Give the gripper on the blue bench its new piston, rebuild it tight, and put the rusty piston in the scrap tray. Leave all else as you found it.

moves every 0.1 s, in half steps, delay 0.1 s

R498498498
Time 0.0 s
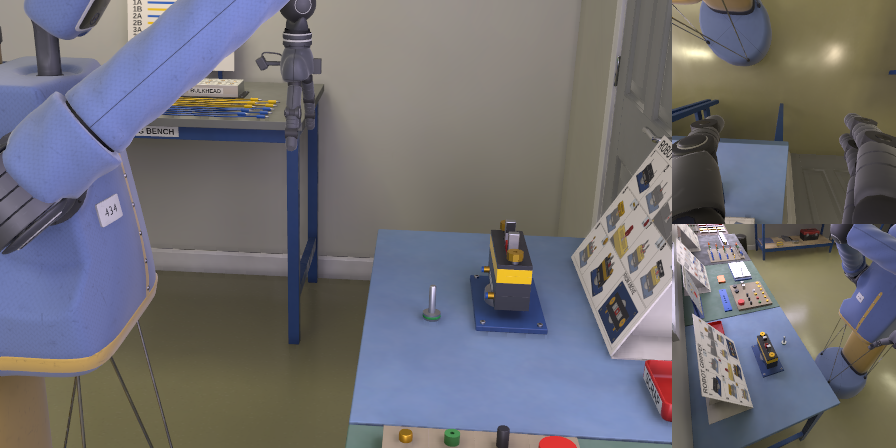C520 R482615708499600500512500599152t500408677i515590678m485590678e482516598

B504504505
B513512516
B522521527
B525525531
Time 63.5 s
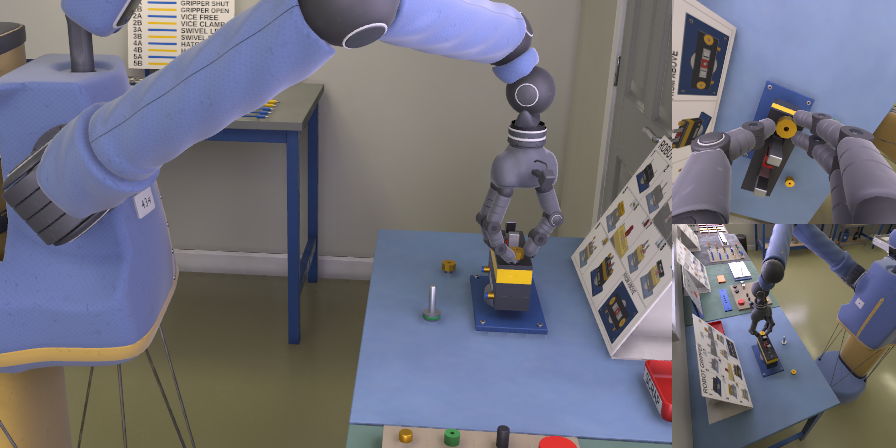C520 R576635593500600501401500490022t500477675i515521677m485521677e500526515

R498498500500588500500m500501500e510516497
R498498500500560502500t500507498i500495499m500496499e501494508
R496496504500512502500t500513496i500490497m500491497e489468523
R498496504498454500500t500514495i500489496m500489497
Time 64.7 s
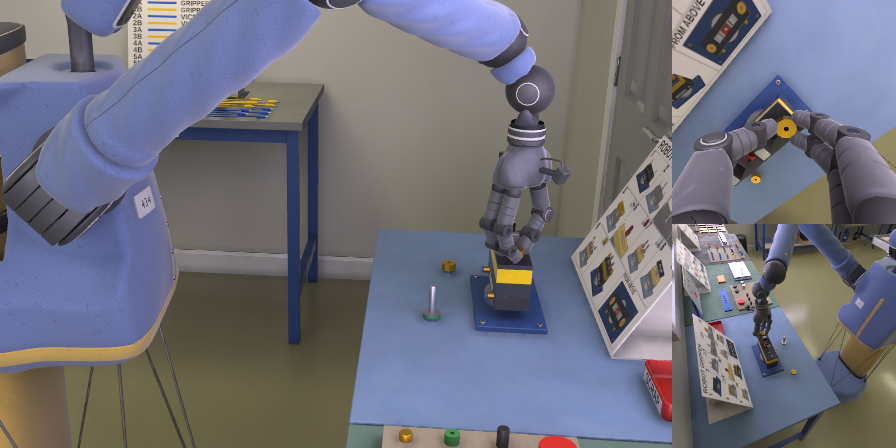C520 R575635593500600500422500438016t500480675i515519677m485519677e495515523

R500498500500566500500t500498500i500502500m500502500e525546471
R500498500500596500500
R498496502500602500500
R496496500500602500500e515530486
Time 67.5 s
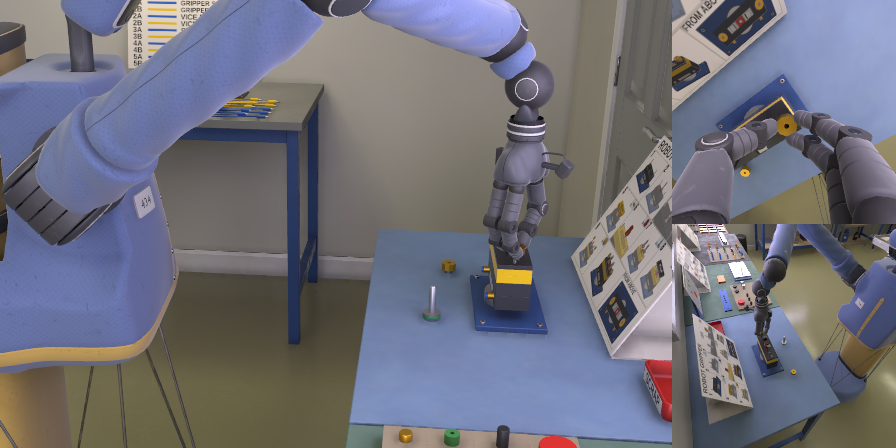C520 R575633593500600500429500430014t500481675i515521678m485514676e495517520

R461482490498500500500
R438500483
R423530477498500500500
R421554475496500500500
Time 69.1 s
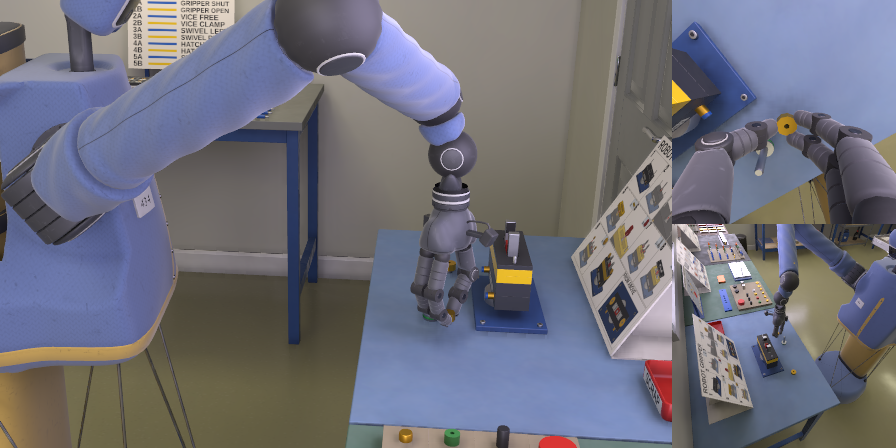C520 R546659584501600497429498430014t500481675i515521678m485514676e494530499

R500524500505500511500
R500524500503500510500
R500514502
R498506502
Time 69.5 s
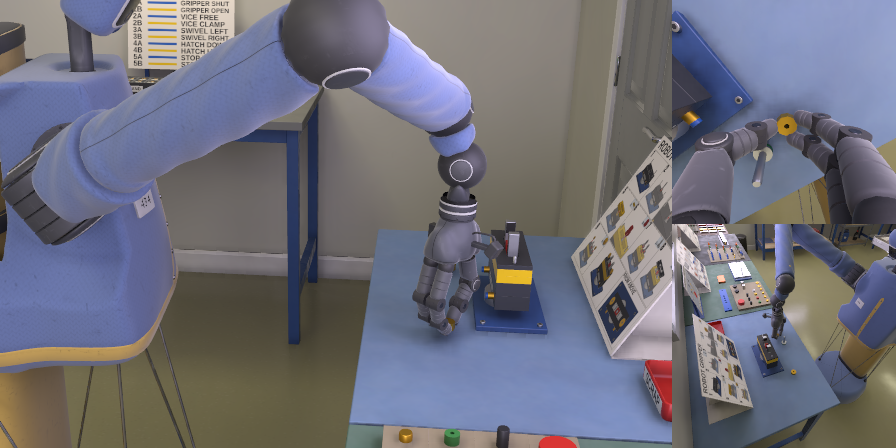C520 R546664583495600499429495430014t500481675i515521678m485514676e496534499

R496502502t500511496i500485494m500499500
Rt500504499i500495499
Rt500499500i500501500m500501500
Rt500498500i500502500m500502500
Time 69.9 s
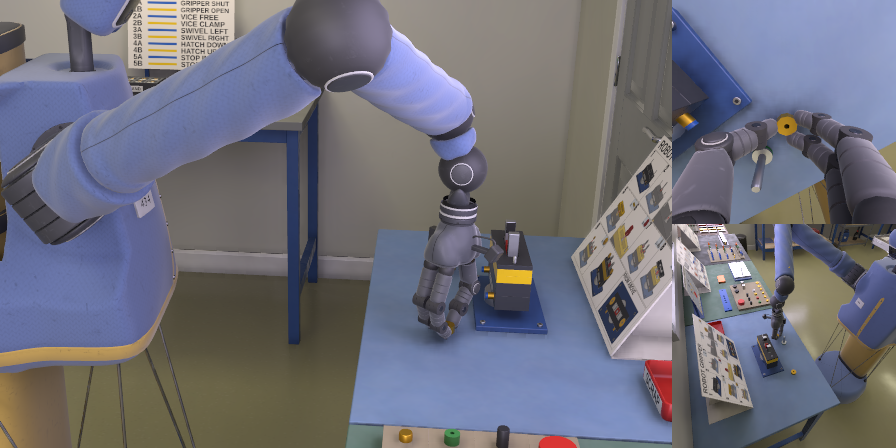C520 R546665583495600499429496430015t500481675i515522678m485514677e496535499

Rt500497500i500503500m500504500
Rt500497500i500503500m500504500
Rt500497500
Ri500501500m500505501
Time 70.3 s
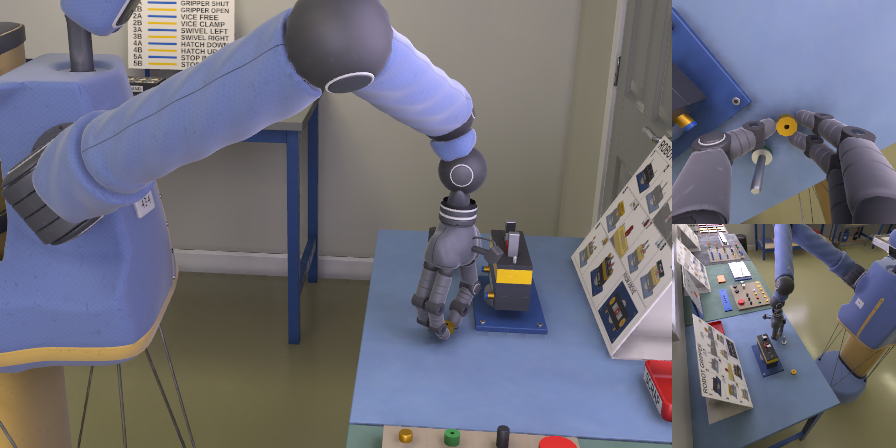C520 R546665583495600499429495430022t500477676i515525678m485518677e497535499

Rt500498501i500499500m500505501
Rt500498501i500499500m500505501
hold
Rt500499500m500502501
Rt500499500
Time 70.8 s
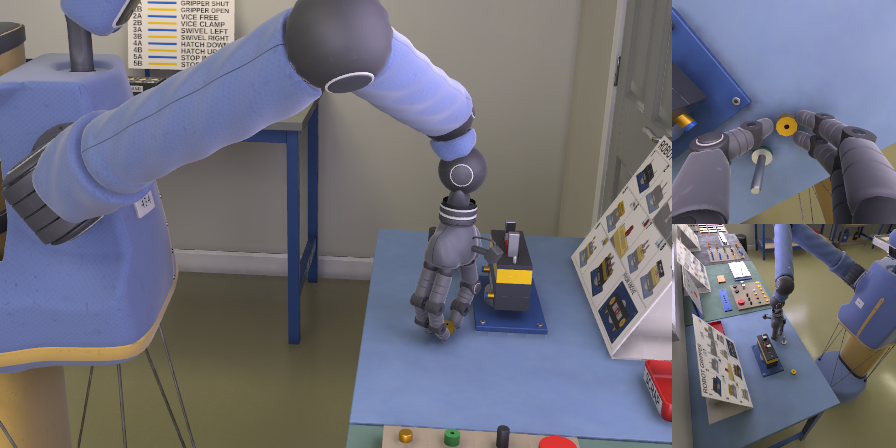C520 R546665583495600499429496430029t500474676i515525678m485525678e496535499

Rt500495500i500504500m500505500
R498490502t500487500i500512500m500513500
R498482502t500481500i500519500m500519500
R498474502
R498466502
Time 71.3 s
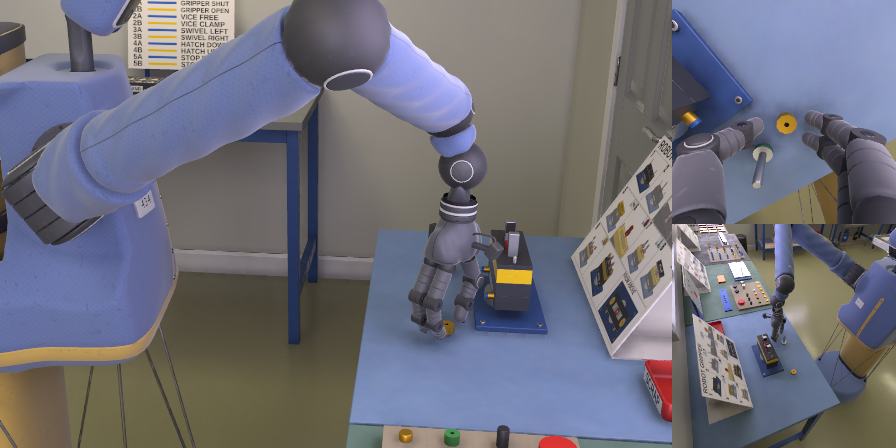C520 R546663583495600499429496430058t500459677i515539678m485539678e496534499

R500450502
R502434504500502500500e478468503
R507416511500508500500e475460511
R514408518500514500500e480460518
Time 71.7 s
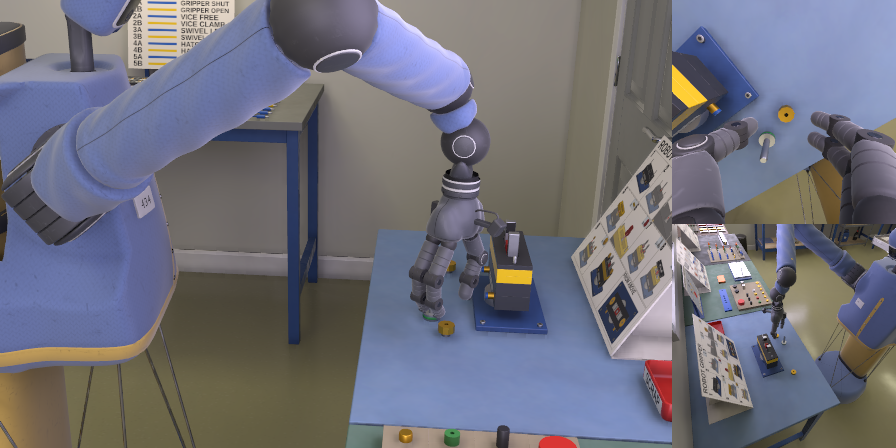C520 R547649584495600500427496432068t500454676i515545678m485544678e491527499

R525408527500522498500
R536414534498530498500
R545428545498540498500
R555438554498548498500
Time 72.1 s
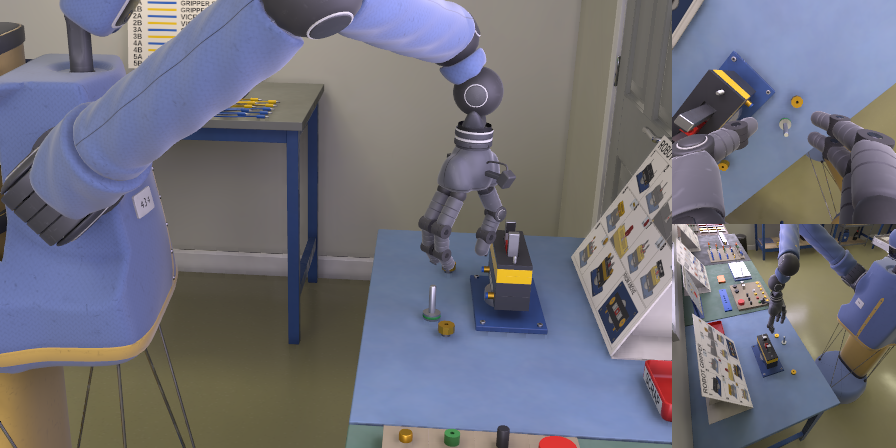C520 R555631591496600500414497449068t500454676i515545678m485544678e490520507

R561454559500554498500
R568470565500556496500e531488577
R570490566498558496500e530486589
R566504565498556496500e539504580
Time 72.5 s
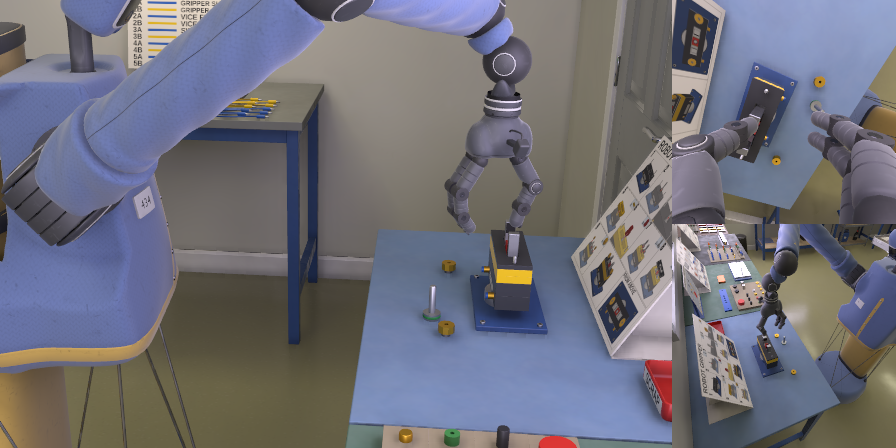C520 R569625604498600500401498489068t500454676i515545678m485544678e497517524

R550520549500544496500e540524550
R531530529500528496500
R512532513
R502528504
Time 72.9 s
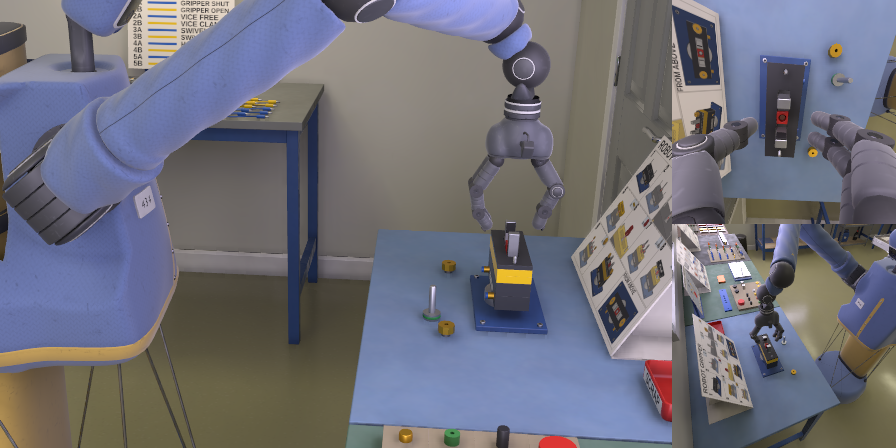C520 R577630611499600500401499512068t500454676i515545678m485544678e502520531

R498520502
R496514502
hold
R498502502
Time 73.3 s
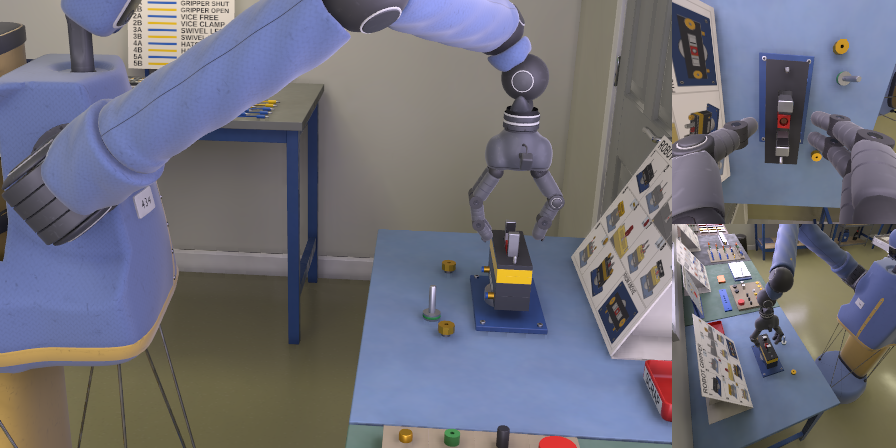C520 R577634611499600500401499511068t500454676i515545678m485544678e504523531

hold
hold
hold
R498522502500502500500
R498546502
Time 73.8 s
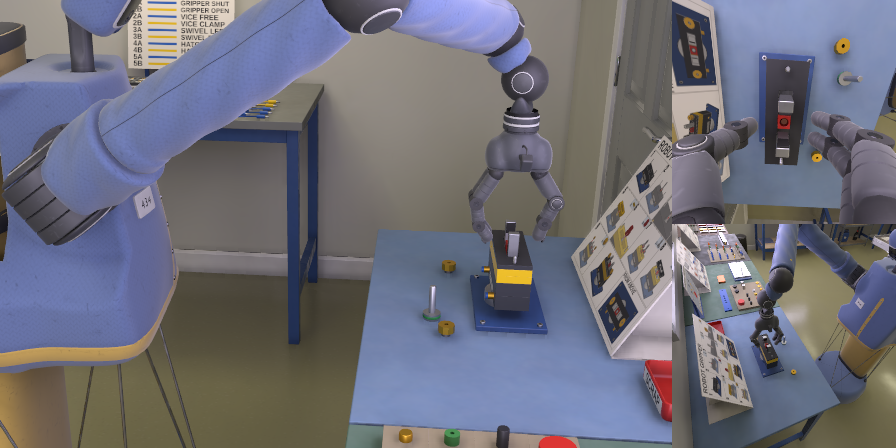C520 R577635611500600500401500511068t500454676i515545678m485544678e504523531

R500546500
R500530500
R496516502
R496510502
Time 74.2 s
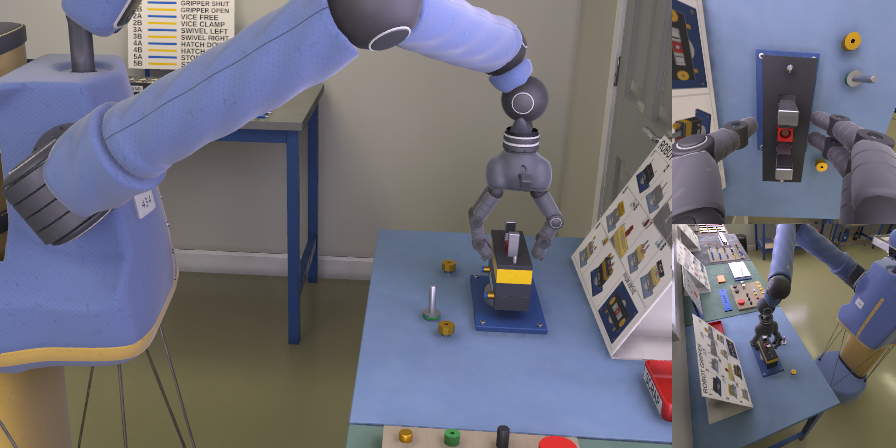C520 R577644611499600500401499512068t500454676i515545678m485544678e508529530

hold
hold
Rt500504500i500496500m500496500
Rt500505500i500495500m500495500
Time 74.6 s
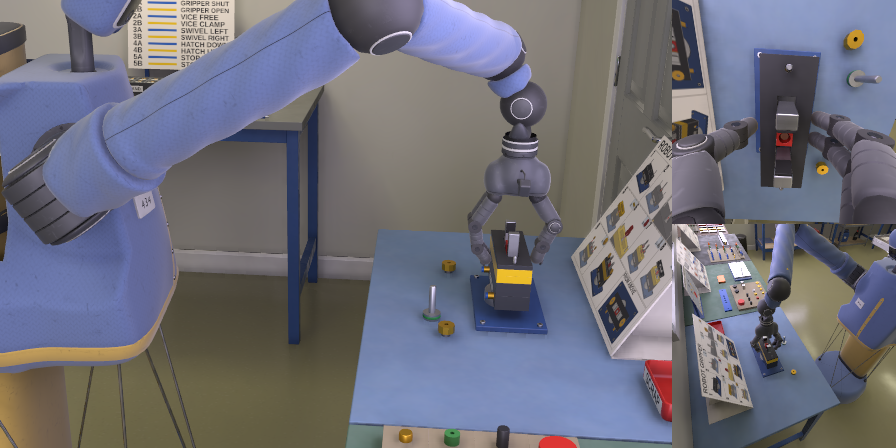C520 R577645611499600500401499512068t500454676i515545678m485544678e508529529

Rt500505500i500495500m500495500
Rt500505500i500495500m500495500
Rt500505500i500495500m500495500
Rt500505500i500495500m500499500
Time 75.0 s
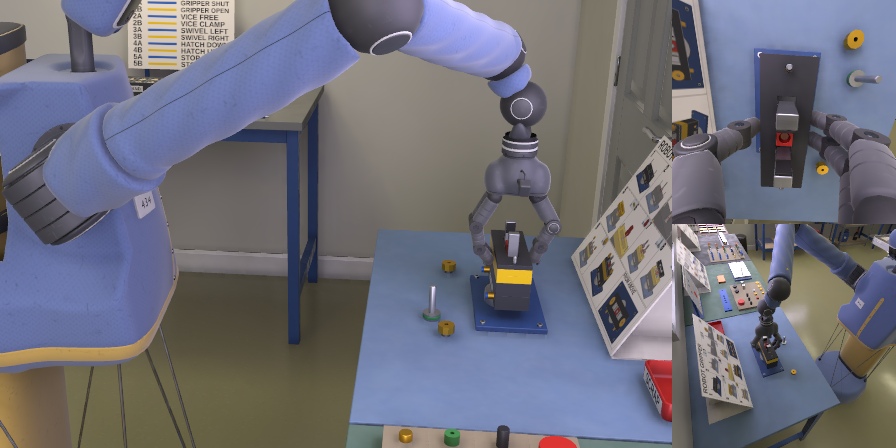C520 R577645611499600500401499512057t500460677i515539678m485539678e508529529

Ri500497499m500497499
Rt500513497i500490498m500489498
Rt500522494i500483496m500482496
Rt500524492i500480495m500480495
Rt500525492i500479495m500479495
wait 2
R498492502
R498486502
R498480502
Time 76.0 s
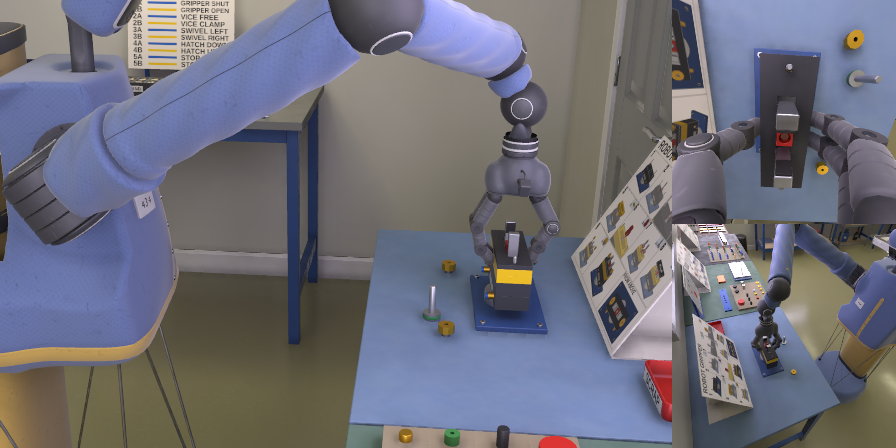C520 R577645611499600500401499512052t500463676i515537678m485537678e508529529

R498470502
R496460502e491482505
R496448502e487478508
R496440504e487476508
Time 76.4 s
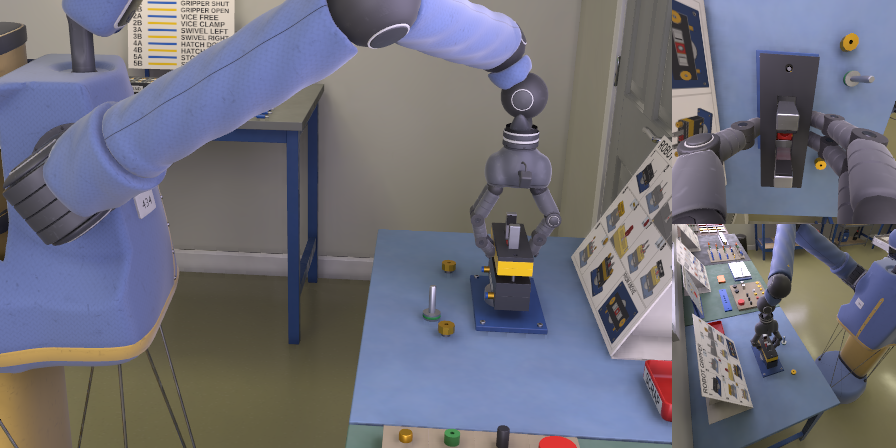C520 R577639611500600500401500512052t500463676i515537678m485537678e506526530

R499438506e487476512
R501440526e493476527
R504448550e502482548
R507458578e512488571
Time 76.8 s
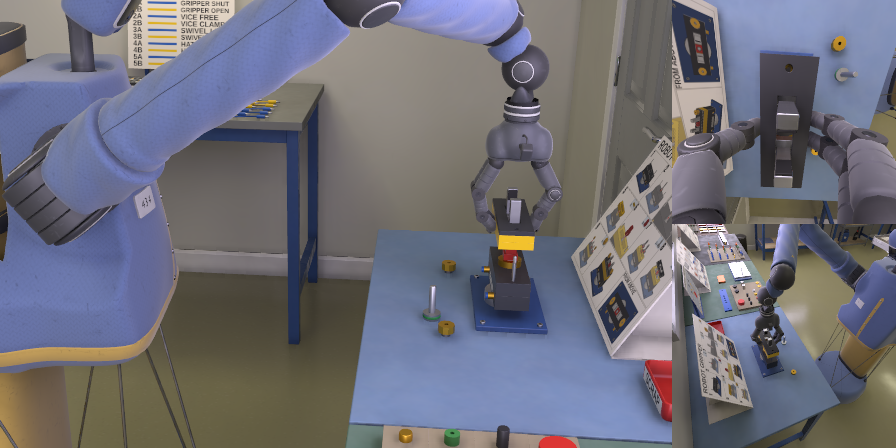C520 R578629614500600500401500512052t500463676i515537678m485537678e504521532

R509468596e518496585
R510478606500500498500e521502592
R510490606e521510592
R510504602e524518590
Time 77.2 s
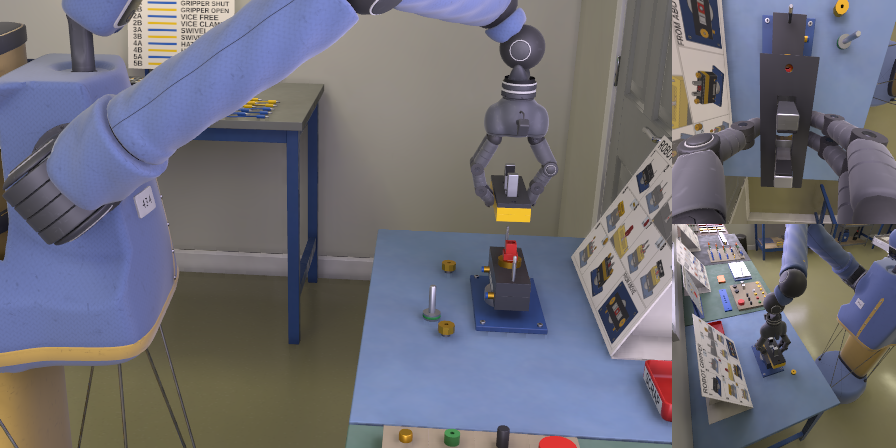C520 R580625634500600500401500512052t500463676i515537678m485537678e507520549

R510516602e527526592
R511530595e528534583
R508544588e529542577
R507562576e532552565
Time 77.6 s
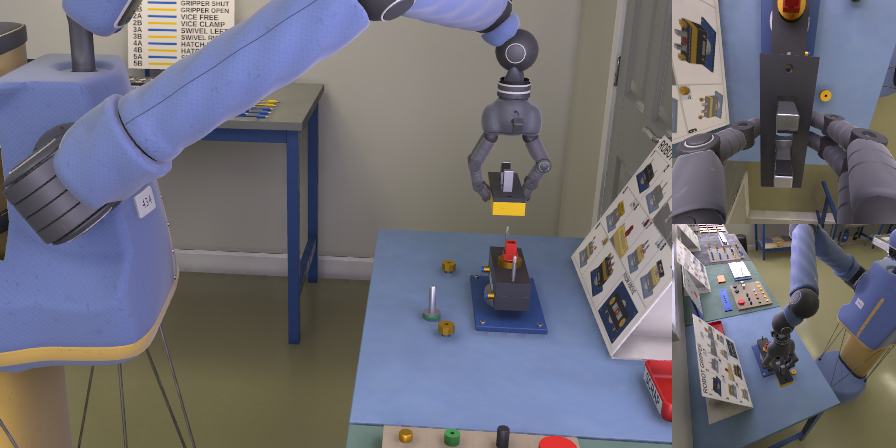C520 R583631655500600500401500512052t500463676i515537678m485537678e511524568

R505574560e532556551
R503586544e532560537
R501588530e531560525
R500574514e525552511
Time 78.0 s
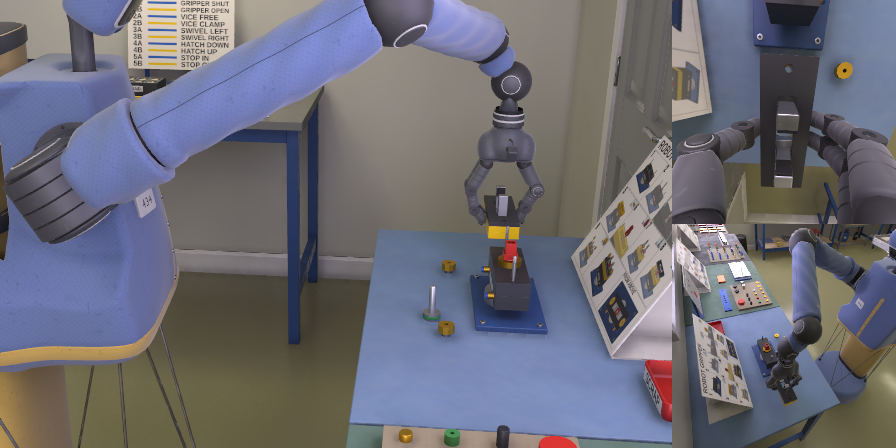C520 R584649667500600500401500512052t500463676i515537678m485537678e518535580

R498550504e519536504
R498520500
R498502500
hold
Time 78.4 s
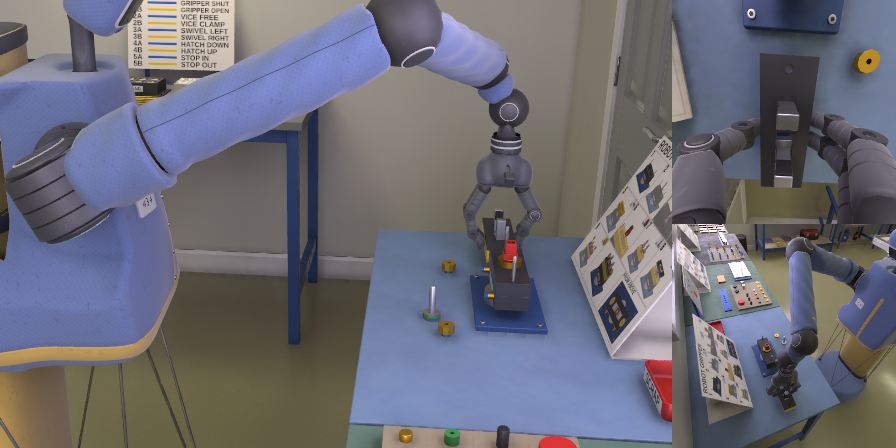C520 R584659668500600500401500512052t500463676i515537678m485537678e521542581

hold
hold
R498504500
R498518500
R498518500
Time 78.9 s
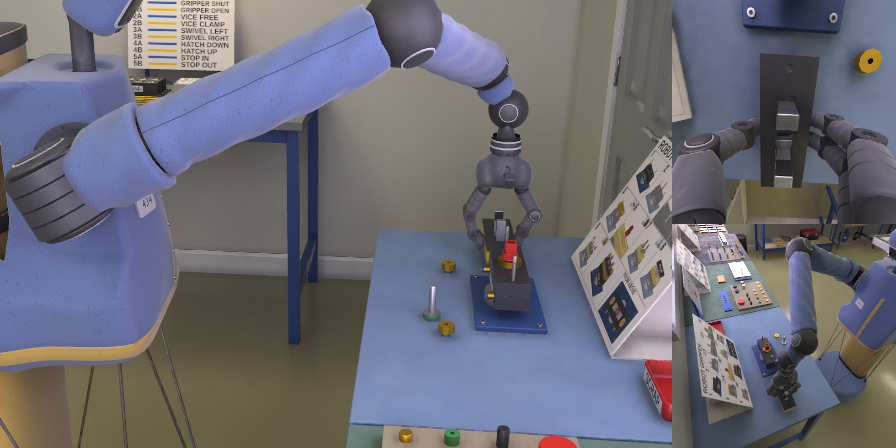C520 R584661668500600500401500512052t500463676i515537678m485537678e522544580

R498508502
R498498502
R496502500t500519495i500484496m500484496
Rt500506499i500495499m500495499
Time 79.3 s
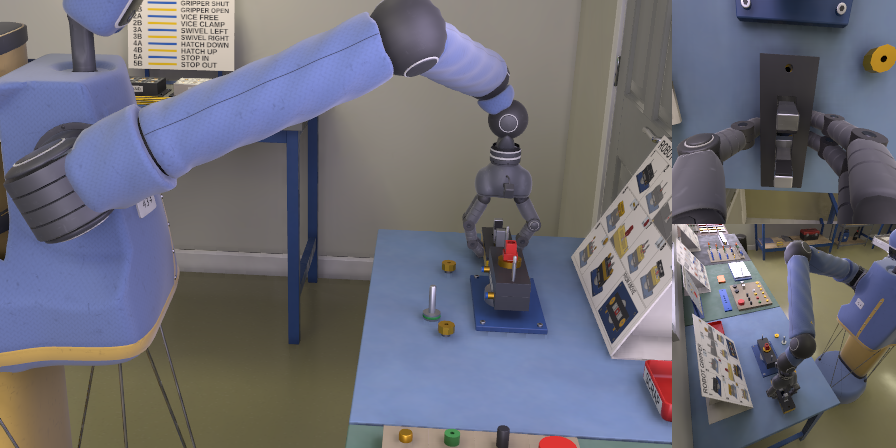C520 R584665668500600500401500512052t500463676i515537678m485537678e523546580

R498498500t500499500i500501500m500501500
Rt500499500i500503500m500503500
Rt500498500i500503500m500503500
Rt500497500i500504500m500504500
Rt500494500i500505500m500505500
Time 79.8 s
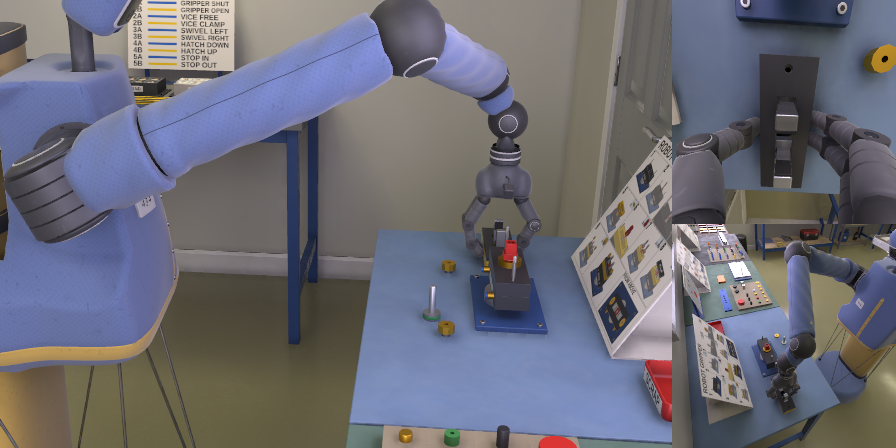C520 R584665668500600500401500512058t500460677i515540678m485540678e523546580

Ri500503500m500503500
hold
hold
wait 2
R496488502
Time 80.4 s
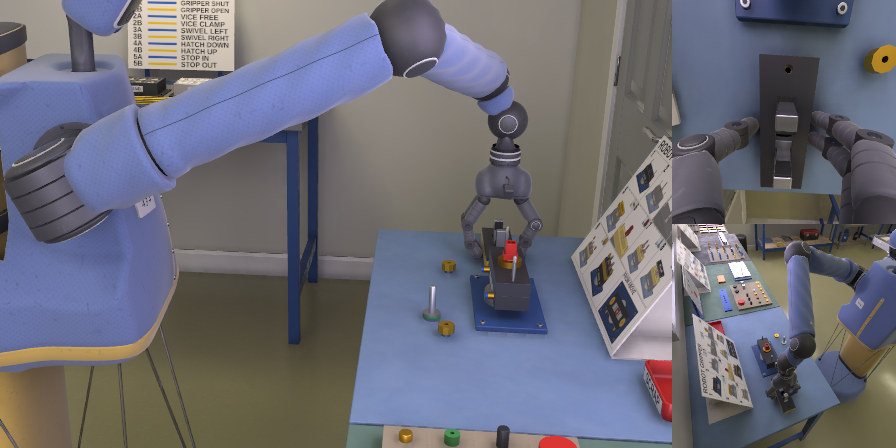C520 R584665668500600500401500512067t500455677i515544678m485544678e523546580

R496476502
R498464502
R498454500
R498438500t500507499i500495499m500495499
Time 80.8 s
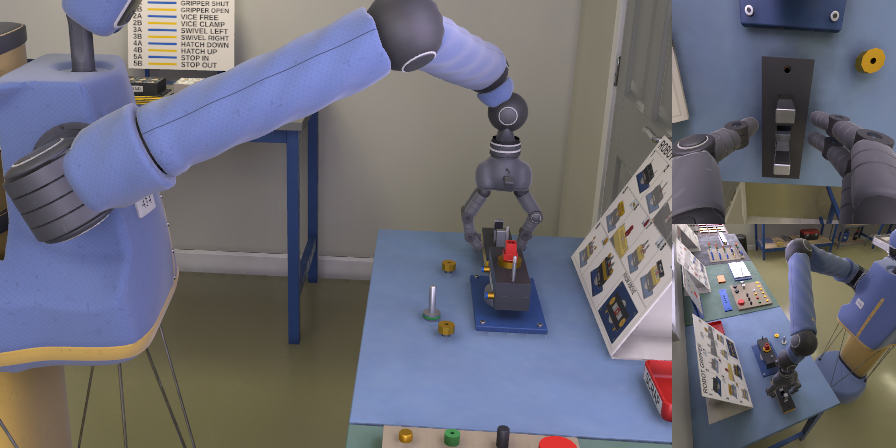C520 R584660668500600500401500512067t500455677i515544678m485544678e522544580

R498426498t500503500i500497500m500497500
R496430480498504500500t500510500i500489500m500489500e481462494
R493440459498510502500t500511501i500489501m500489501e483466472
R492448430500516502500t500512500i500489500m500488500e487472441
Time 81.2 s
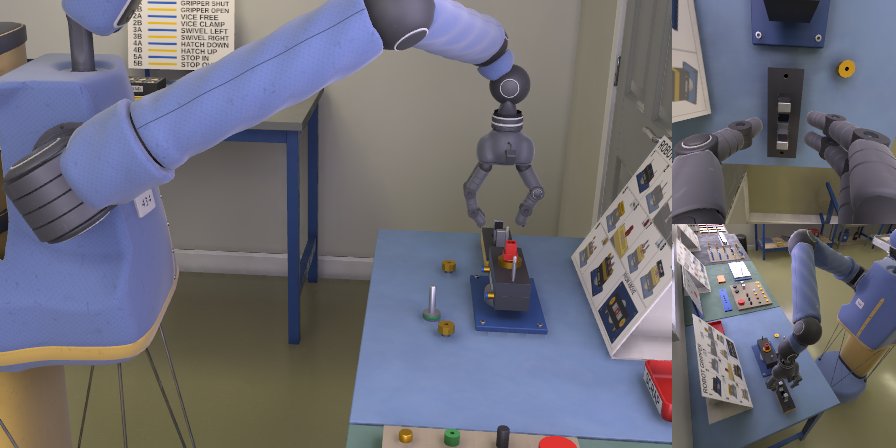C520 R584646665500600500401500514052t500462676i515536678m485537678e518536579

R488458411500520502500t500512500i500488500m500488500e489478419
R486462399500522500500t500505499i500496499m500496499
R486466399500522500500t500513496i500490497m500490497e484480411
R487472401498522500500t500501500i500499500m500499500e469466425
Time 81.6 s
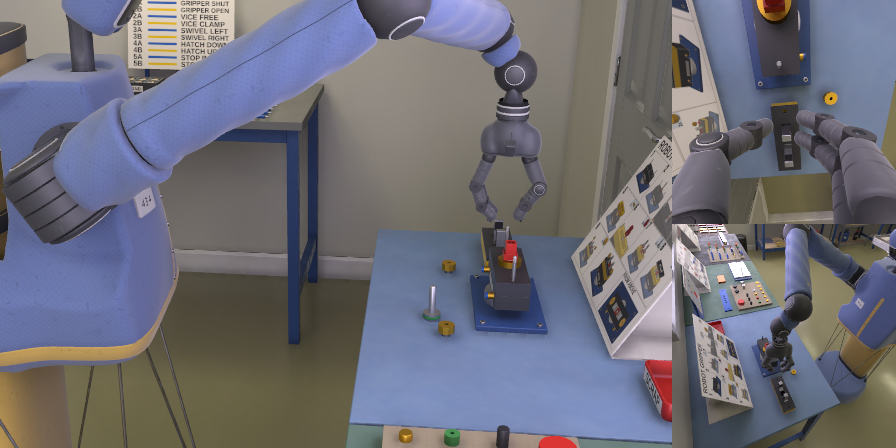C520 R581637643500600501405500530025t500476675i515524677m485524677e514528557

R486474397498522502500t500507498i500494499m500494499e466466427
R486478397500522502500t500497502i500501502m500501502e473482419
R487482401500522502500t500503500i500498500m500498500e478494418
R490488417498518500500t500511496i500491497m500491497
